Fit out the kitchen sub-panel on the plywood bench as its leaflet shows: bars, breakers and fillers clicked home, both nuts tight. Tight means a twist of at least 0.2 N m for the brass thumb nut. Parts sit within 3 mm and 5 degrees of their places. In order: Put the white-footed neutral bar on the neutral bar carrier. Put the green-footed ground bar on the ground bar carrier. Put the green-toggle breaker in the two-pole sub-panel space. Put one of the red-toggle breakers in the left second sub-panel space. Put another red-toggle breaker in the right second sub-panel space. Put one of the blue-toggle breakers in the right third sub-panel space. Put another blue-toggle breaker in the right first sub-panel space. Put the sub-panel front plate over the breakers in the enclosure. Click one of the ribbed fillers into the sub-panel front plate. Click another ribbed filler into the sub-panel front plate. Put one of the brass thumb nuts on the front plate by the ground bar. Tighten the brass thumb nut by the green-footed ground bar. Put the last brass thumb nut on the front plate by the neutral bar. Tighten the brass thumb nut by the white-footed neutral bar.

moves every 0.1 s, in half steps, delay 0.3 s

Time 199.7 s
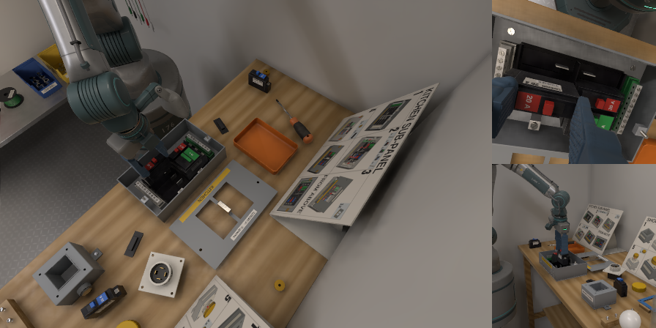C563 R445652337510599513562484577055e410534402

R500520504
R500520504
R501520502
R501520502
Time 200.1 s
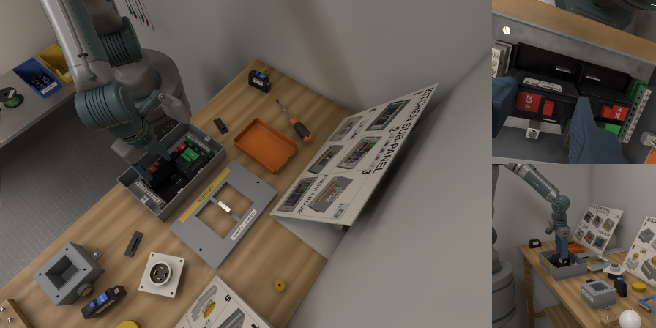C563 R445657337510599513562484577055e411535399

R498520501
R498518501
R498522501
hold
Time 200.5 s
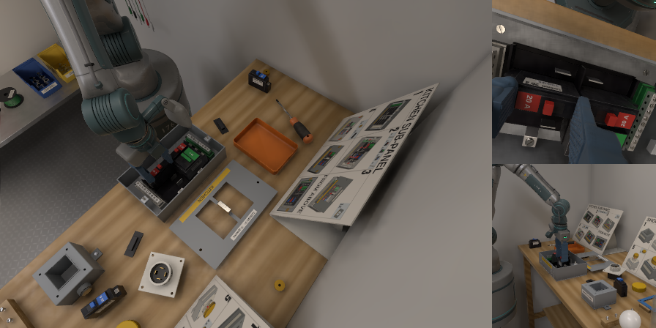C563 R445661337510599513562484577055e412536396

R498520501
R498508501
R498498501
R498496501
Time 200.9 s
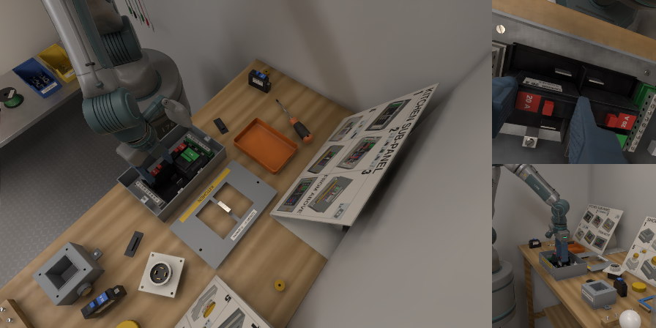C563 R445661337510599512562485577055e412536396

hold
hold
R499496503
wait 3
R499498503500500500510
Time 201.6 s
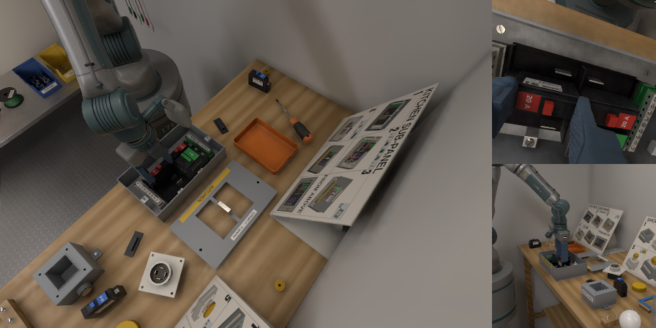C563 R445661337510599512562484577055e412536397

R499498503500500500507
hold
hold
hold
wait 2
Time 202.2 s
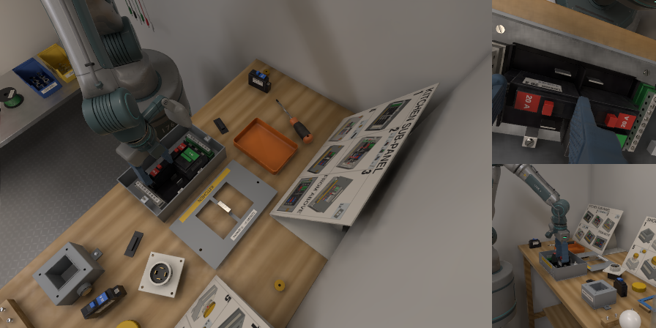C563 R445661338510599512562484577062e412536397

hold
R498488501
R499478503500498500500
R508466514500494500500
R518458529500486500505
R535462554500474500500
R549470576502462499500
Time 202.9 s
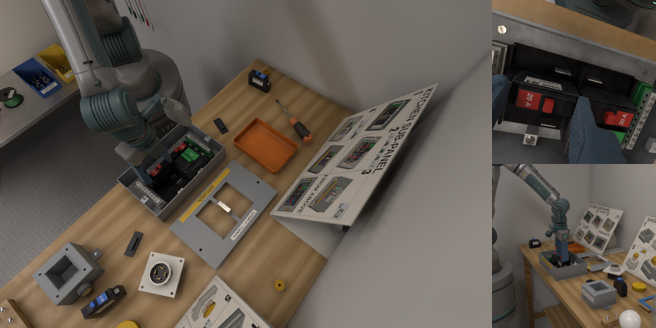C563 R445659338510599513561484577062e411535400

R561484594502452499500
R567494605502446499500
R570500610503444501500
R570498610503444501500
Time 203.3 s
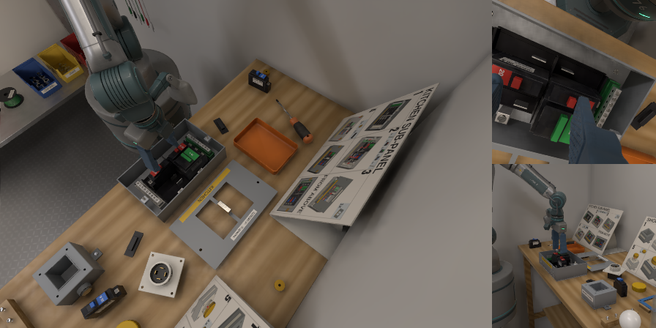C563 R453652350507599514543484589067e410533409

R569498608502444499500
R569500608503444498500
R569500608503446498500
R569500608503446498500
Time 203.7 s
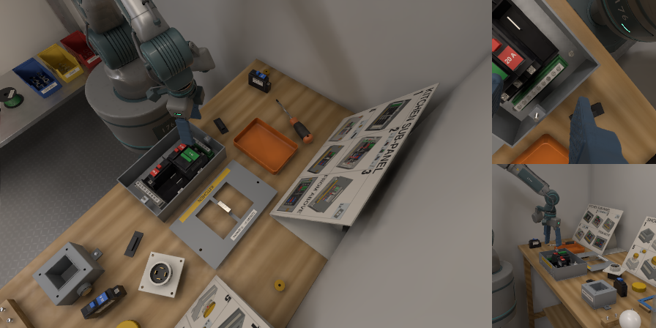C563 R465652369500599516510484598067e411532414

R569498608503444498500
R569498608504444500500
R571498607504444500500
R568500606504446500500
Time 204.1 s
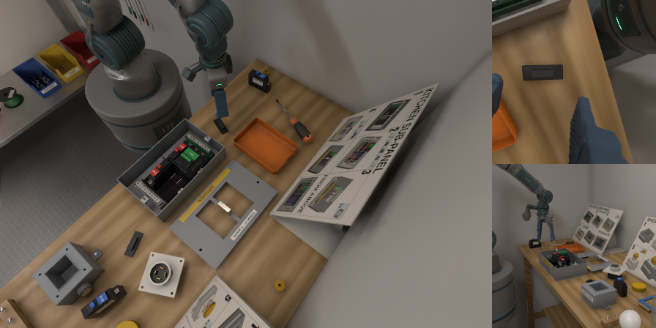C563 R481652394493599514466484593067e417533418

R564506599503450498500
R558512589503454498500
R541520566502466499500
R526526543502478499500
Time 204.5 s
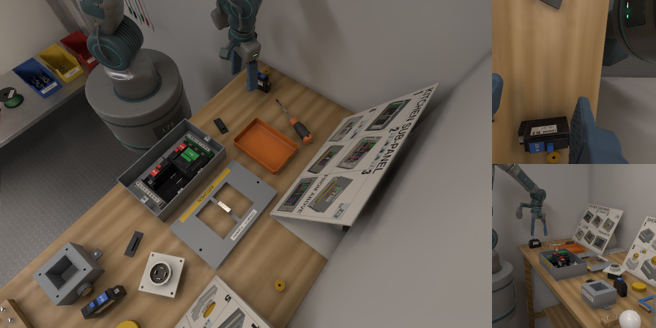C563 R494652413487598512436482575067e425534420

R512526521503490498500
R504520507
R498510501502500499500
R497502499
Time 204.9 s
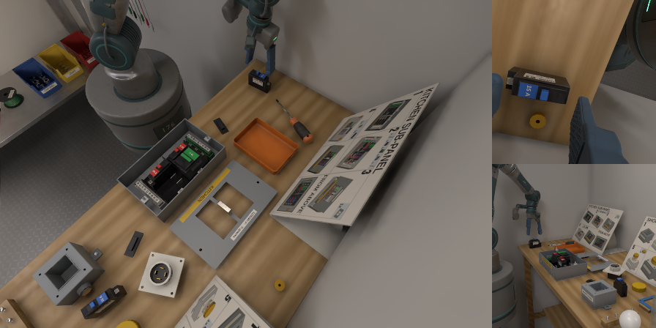C563 R504657428484598508418482555067e437538424

hold
hold
hold
hold
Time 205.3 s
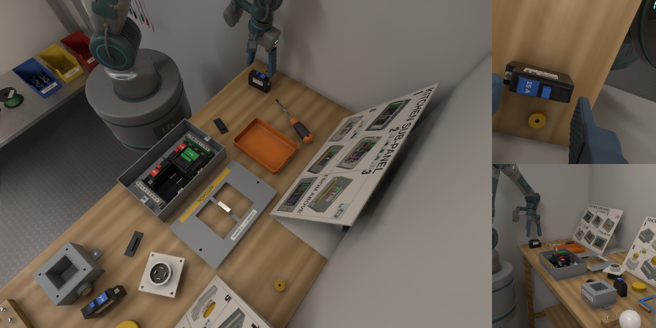C563 R504659428484598509418482555067e438538424

R496498497
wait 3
R497504499
R496514497
R496522497500498500500
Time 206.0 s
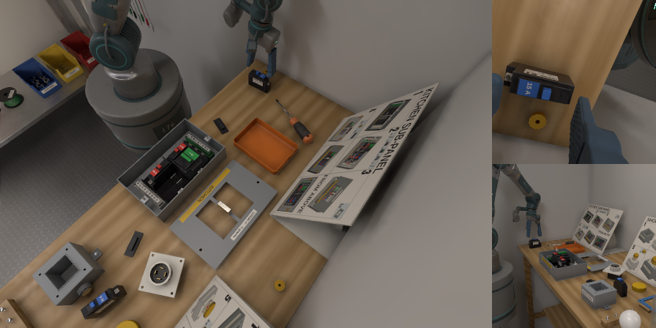C563 R504659428484598509418482555067e438538423

R496522497
R499516498
R499508498
R500502500
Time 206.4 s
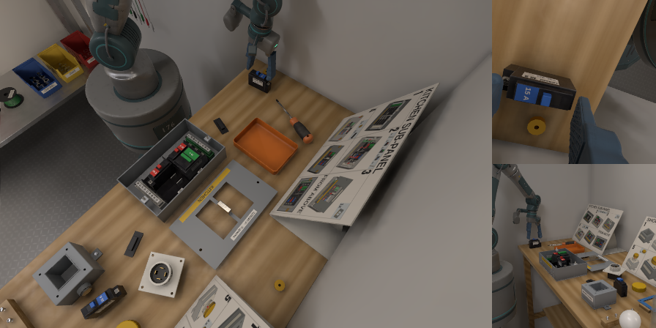C563 R504663428484598509418482554067e441539423

R499498498
R499498498499500498477
hold
hold
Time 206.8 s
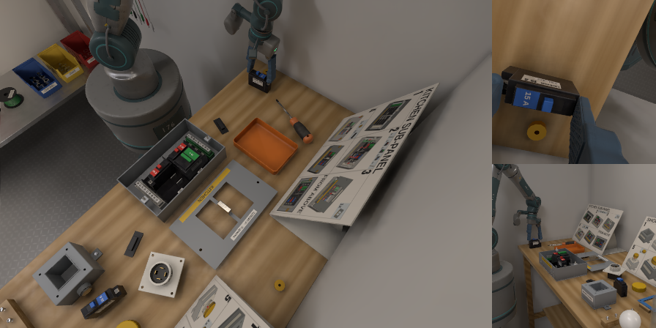C563 R504665427484598509418482554067e442540423

R498496501
hold
hold
hold
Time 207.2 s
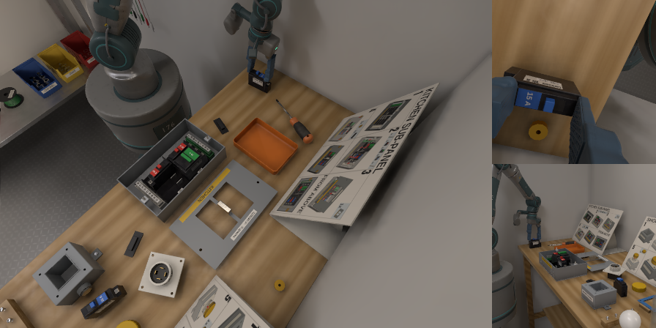C563 R504665427485598509418483554055e441540423

hold
R497484499
R497464499
R497432499
R495408498502502499500
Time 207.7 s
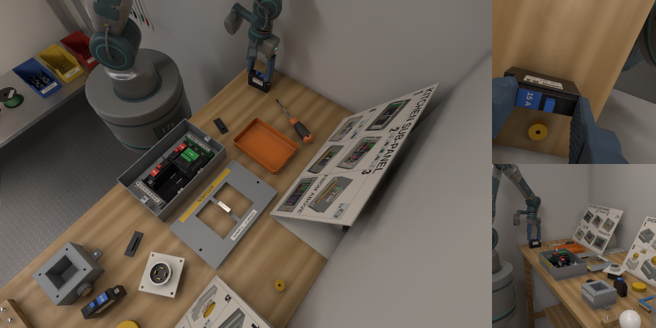C563 R504664427485598509418482554055e441539423

R488400486500508500500
R478408469501516502500
R465436442501528502500
R450462418500540500500
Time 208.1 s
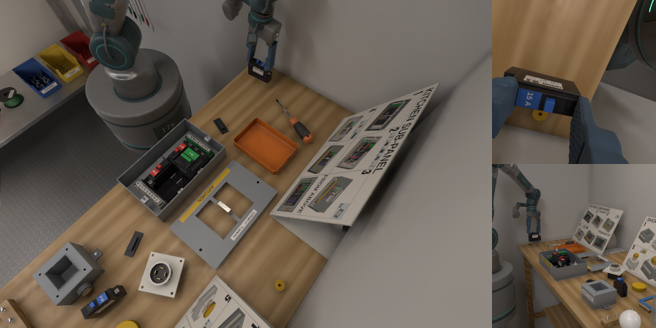C563 R504650427485598510418483555055e434537423

R438484402498550501500
R434494393498554501500
R433500388498556501500
R432498387497556502500
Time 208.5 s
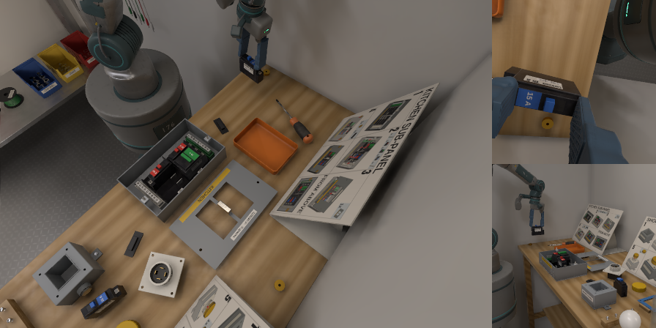C563 R496638414488598514433482572055e422534421

R432498387497556502500
R432498387496556500500
R432500387497556502500
R432500387497556502500
